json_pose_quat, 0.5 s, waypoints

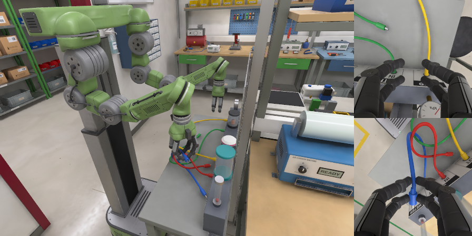R 449 -216 198, 1 0 -100, 69 72 0, 3, tips 19 -8 147, 18 12 147, -18 12 145, -18 -13 145. L 491 270 147, 0 0 -100, -7 100 0, 30, tips 18 23 147, 18 -23 146, -18 -24 146, -18 24 147. Base. Camera 636 -713 681, -33 79 -52, 93 35 -5
{"right": {"position": [0.449, -0.216, 0.198], "rotation": [0.003, 0.374, 0.928, -0.001], "gripper": 0.003, "thumb": [0.019, -0.008, 0.147], "index": [0.018, 0.012, 0.147], "middle": [-0.018, 0.012, 0.145], "ring": [-0.018, -0.013, 0.145]}, "left": {"position": [0.491, 0.270, 0.147], "rotation": [0.001, -0.034, 0.999, -0.001], "gripper": 0.030, "thumb": [0.018, 0.023, 0.147], "index": [0.018, -0.023, 0.146], "middle": [-0.018, -0.024, 0.146], "ring": [-0.018, 0.024, 0.147]}, "base": [0.000, 0.000, 0.000]}

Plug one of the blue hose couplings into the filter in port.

{"right": {"position": [0.450, -0.215, 0.198], "rotation": [0.000, 0.372, 0.928, 0.001], "gripper": 0.000, "thumb": [0.019, 0.032, 0.116], "index": [0.018, -0.042, 0.099], "middle": [-0.018, -0.036, 0.105], "ring": [-0.018, 0.035, 0.105]}, "left": {"position": [0.491, 0.273, 0.148], "rotation": [0.001, -0.038, 0.999, 0.000], "index": [0.018, -0.024, 0.146]}}
